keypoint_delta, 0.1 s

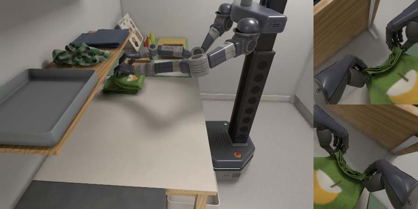R -241 588 1289, -62 76 -20, -72 -65 -25, 4, tips 16 39 123, 20 58 125, 4 57 125, -12 52 122, -27 54 109. L -247 586 1150, -63 75 19, 72 66 -22, 4, tips 16 -40 123, 21 -59 124, 4 -59 125, -12 -55 122, -28 -57 109. Base. Camera 1505, -1 57 82, 100 2 0

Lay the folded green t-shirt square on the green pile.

R490505501500499500506505502t501516493i500490496m501496498r500500500l500500500 L491506500498499501504505499t501486494i500509497m500503498r500499500l500499500 B500500500
